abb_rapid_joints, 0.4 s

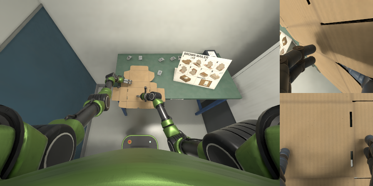R joints -17 -2 88 37 -55 79, 537 -48 30, 50 -2 -87, 5 -100 5, 126, tips 0 -75 145, 12 74 147, -12 74 147. L joints 3 33 34 22 -41 -121, 697 110 30, 18 -79 -59, 52 58 -62, 36, tips 0 27 145, 12 -26 147, -12 -26 147. Torso joints 746. Base. Head 0 62. Camera 99 1 912, 47 0 -88, 0 -100 0
T_ROB_R: MoveAbsJ [-17.0,-2.0,87.7,37.4,-55.3,78.9], vmax, fine, tool0;
T_ROB_R: g_MoveTo 126.1;
T_ROB_R: Set_thumb [0.0,-74.9,145.5];
T_ROB_R: Set_index [11.5,73.7,146.7];
T_ROB_R: Set_middle [-11.5,73.7,146.5];
T_ROB_L: MoveAbsJ [2.5,33.4,33.6,22.5,-40.8,-121.4], vmax, fine, tool0;
T_ROB_L: g_MoveTo 35.9;
T_ROB_L: Set_thumb [0.0,26.7,145.0];
T_ROB_L: Set_index [11.5,-26.3,146.6];
T_ROB_L: Set_middle [-11.5,-26.3,146.6];
Set_torso [745.7];
Set_base [0.0,0.0,0.0];
Set_head [0.0,62.0];

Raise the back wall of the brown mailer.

T_ROB_R: MoveAbsJ [-17.5,-0.6,83.3,37.1,-52.9,77.7], vmax, fine, tool0;
T_ROB_R: Set_thumb [0.0,-74.7,145.2];
T_ROB_R: Set_middle [-11.5,73.6,146.8];
T_ROB_L: MoveAbsJ [2.7,31.3,39.2,21.5,-44.3,-120.3], vmax, fine, tool0;
T_ROB_L: g_MoveTo 36.0;
T_ROB_L: Set_thumb [0.0,27.7,146.1];
T_ROB_L: Set_index [11.5,-25.6,146.3];
T_ROB_L: Set_middle [-11.5,-25.6,146.3];
Set_base [0.0,-0.2,0.0];
